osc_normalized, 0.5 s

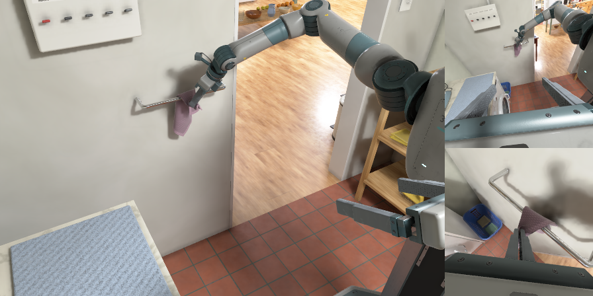R 380 -881 1049, 32 -45 -84, -81 -58 0, 4. L 444 26 1331, -5 -86 -51, -100 7 -3, 128. Camera 891 294 1763, -39 -71 -59, -88 48 0

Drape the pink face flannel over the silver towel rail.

[-0.002, -0.082, -0.269, 0.000, 0.000, 0.000, 1.00, 0.000, 0.000, 0.000, 0.000, 0.000, 0.000, -1.00]
